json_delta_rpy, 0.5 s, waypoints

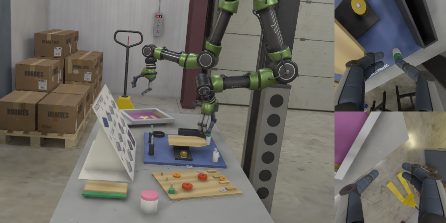R 520 -416 140, 46 -20 -86, 79 -35 51, 52, tips 0 -35 145, 12 34 146, -12 34 147. L 192 156 80, -1 -2 -100, -64 -76 2, 24, tips 0 19 143, 12 -21 146, -12 -21 146. Base. Camera 492 1853 587, -6 -97 -24, -100 5 8

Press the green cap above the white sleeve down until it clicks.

{"right": {"position": {"x": 1.2, "y": 1.1, "z": 0.5}, "rotation": {"roll": -0.1, "pitch": 0.1, "yaw": 0.0}, "grip": 0.42, "thumb": {"thumb_x": 0.0, "thumb_y": -0.4, "thumb_z": -0.1}, "index": {"index_x": 0.0, "index_y": 0.2, "index_z": -0.1}, "middle": {"middle_x": 0.0, "middle_y": 0.5, "middle_z": 0.0}}, "left": {"position": {"x": 2.4, "y": 2.9, "z": -5.0}, "rotation": {"roll": 1.1, "pitch": -0.8, "yaw": 0.2}, "grip": 0.45, "thumb": {"thumb_x": 0.0, "thumb_y": 23.5, "thumb_z": 4.2}, "index": {"index_x": 0.0, "index_y": -11.0, "index_z": 0.0}, "middle": {"middle_x": 0.0, "middle_y": -11.0, "middle_z": 0.0}}, "base": {"forward": 0.1, "left": 0.1, "turn_left": 0.0}}
